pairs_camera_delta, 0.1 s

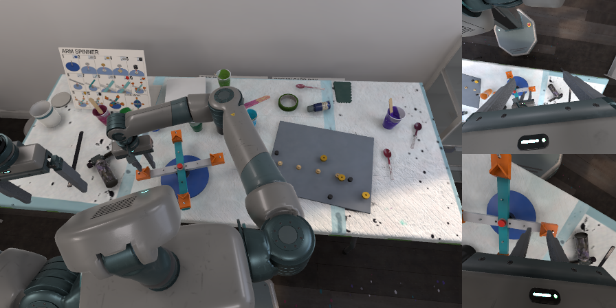R -326 47 1100, 7 50 86, -98 21 -4, 41. L -430 92 696, 7 51 86, -98 19 -3, 128. Base. Camera 1098, -7 -51 -86

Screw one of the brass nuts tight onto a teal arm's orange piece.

R: position x=+86 y=-19 z=-14 rotation rx=-0.9 ry=-2.4 rz=-4.1 | L: position x=+1 y=-1 z=+0 rotation rx=+0.1 ry=-0.1 rz=+0.1 | base forward=+0 left=+0 turn_left=+0.0
